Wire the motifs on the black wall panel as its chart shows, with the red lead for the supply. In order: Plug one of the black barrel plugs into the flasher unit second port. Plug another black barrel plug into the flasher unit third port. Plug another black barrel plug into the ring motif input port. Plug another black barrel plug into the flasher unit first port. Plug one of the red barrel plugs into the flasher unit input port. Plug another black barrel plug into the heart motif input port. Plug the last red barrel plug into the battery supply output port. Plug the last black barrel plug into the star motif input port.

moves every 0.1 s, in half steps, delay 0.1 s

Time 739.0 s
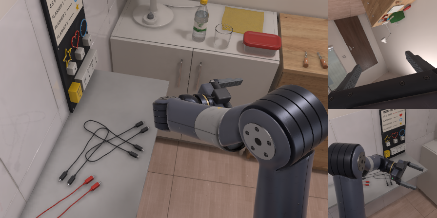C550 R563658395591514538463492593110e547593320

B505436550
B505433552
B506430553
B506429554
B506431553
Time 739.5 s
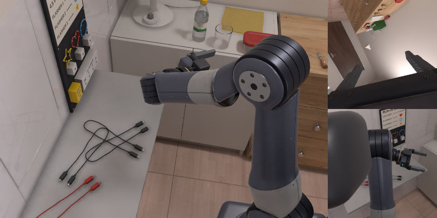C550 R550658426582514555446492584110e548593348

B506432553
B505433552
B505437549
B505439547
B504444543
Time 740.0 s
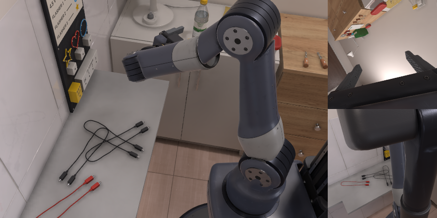C550 R530658453570514570430492571110e544593377

B503450539
B503454535
B502462529
B502468525
B501475519
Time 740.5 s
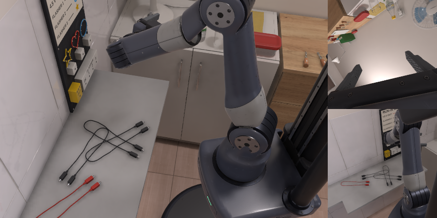C550 R513658469560514579421492561110e537593397

B501484512
B500492507
hold
hold
hold
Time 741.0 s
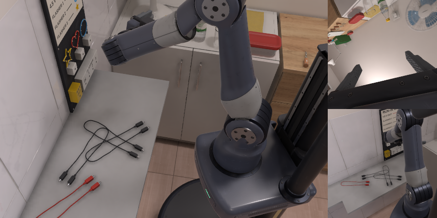C550 R509658473557514581419492558110e535593403

hold
R499506497502500504460
R496514492503502509460
R492522487505504518460
R488528485507504526460
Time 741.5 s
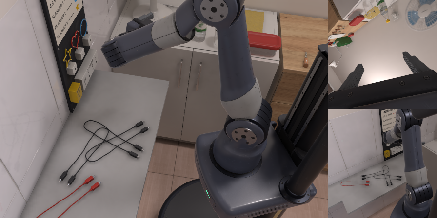C550 R508660472557516581420487559094e534593403

R486534481510508536460
R484538477511512544460
R482540476514514551460
R482540476514518555460
R482538476514520555500
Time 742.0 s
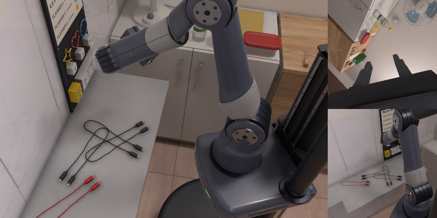C550 R504670466556529577439451563049e530594402

R484536477516522554500
R486534478515526553500
R486532478515528553500
R483530479515530553500
R485530480514530551500
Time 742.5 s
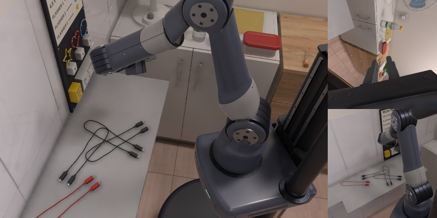C550 R499681459554548569494421560023e528595402

R486530481514532551500
R487530479514536551500
R487528479514538548500
R486528481513540545500
R486528481511542544500
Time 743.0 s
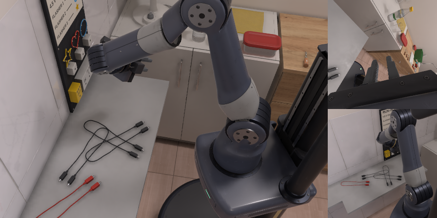C550 R495688454551562560544422544023e527596402

R486528481513542542500
R487528479513544542500
R487530479514544541500
R488530482512546539500
R488530482510548538500
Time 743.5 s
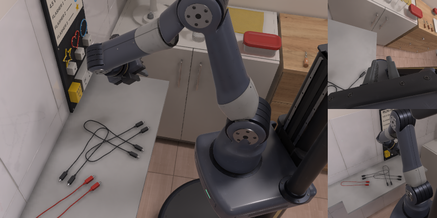C550 R491697448545576547585447503023e525597403

R488530482510550536500
R488530482511550534500
R488532482512550532500
R489536481510552531500
R491538482509552530500
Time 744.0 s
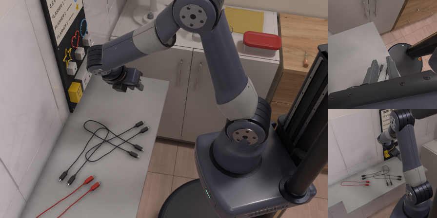C550 R488705443540584536588475460023e524598404

R490542483507552529500
R490544483507550526500
R491546484507544522500
R494548487504532515500
R496546488502518508500
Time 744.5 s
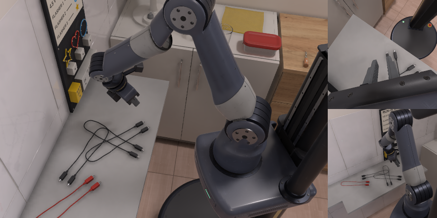C550 R485718439534590526564498423023e519601406

R498536492501508506500
R501524496
R501510498500500500500
hold
hold
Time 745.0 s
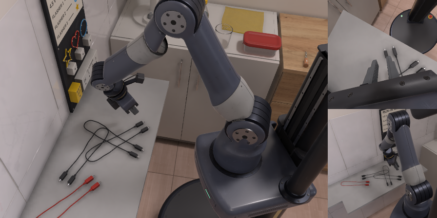C550 R484725437533591525559500419023e514604407

hold
hold
hold
R502498501
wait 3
R506506499
R508514498
R511528498
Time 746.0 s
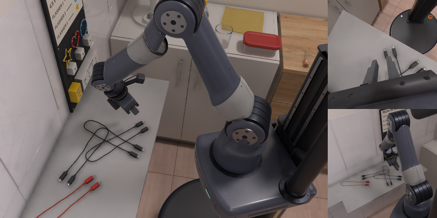C550 R485726437533591525559500420023e514604407

R511542498499500502500
R514558500
R515566503
R513562506
R508550506
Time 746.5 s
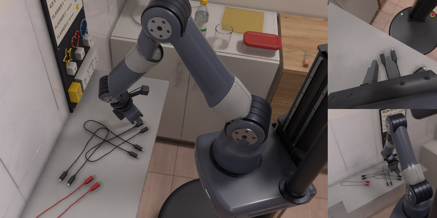C550 R488740437533591524559500420023e508610410

R507534504
R504520501
R503508499
hold
R502500501
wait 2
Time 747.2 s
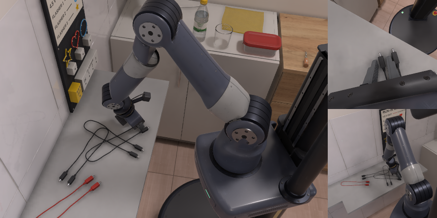C550 R489747438533591524559500419023e503616413

R502504501
R502506501
hold
hold
R502506501500500500477
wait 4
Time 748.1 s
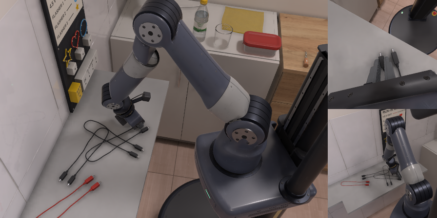C550 R489747438533591524559499419011e503616413

hold
R501502503
R501494503
R499478504502496501500
R499456504500492500500
R497446512500480500500
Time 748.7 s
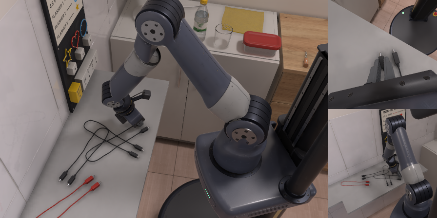C550 R489744439532591525561500421011e504614413

R492446523500466500500
R487452534500454500500
R483462539501446498500
R479470542503440499500
R479476542502440501500
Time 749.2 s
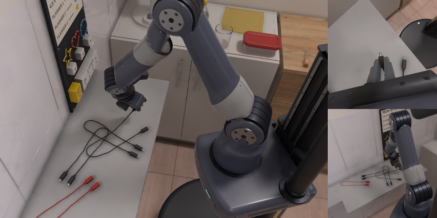C550 R485731447520591535587500451011e514605411

R479480542500440500500
R480484540500440500500
R480486540500440500500
R482488538502442501500
R480490537502440501500
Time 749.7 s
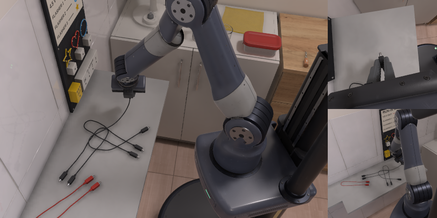C550 R480727458497592540600500507011e521601413

R480490537500440500500
R480492537500444500500
R481494535500446500500
R482494534503450499500
R482496531503452499500
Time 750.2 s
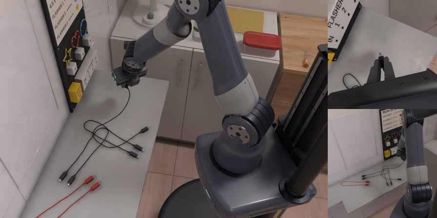C550 R474725468477592533582500557011e526601420

R480496530500452500500
R479498532500452500500
R477500535500450500500
R470500538500448500500
R464504539500450500500
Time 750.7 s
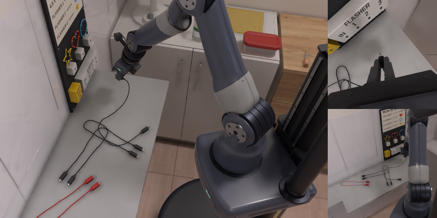C550 R466724478463592517544501590011e527605430

R461508536503454499500
R457512531503464499500
R458514523500478500500
R468512512500490500500
R481508504
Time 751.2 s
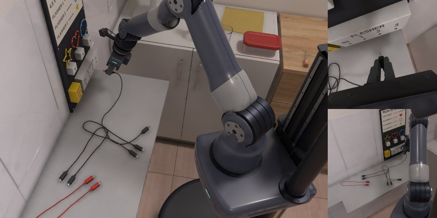C550 R456728486460592507518501598011e522613438

R491502499
R498500499
hold
hold
R491502511499500502500
R478504522
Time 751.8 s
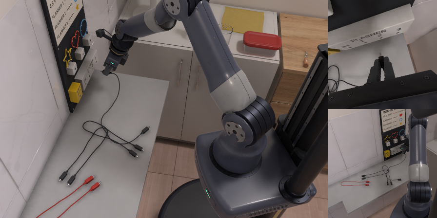C550 R454729486460591507518500598011e520616439

R472504520
R471502514
R478500507
R489498502
R490498501
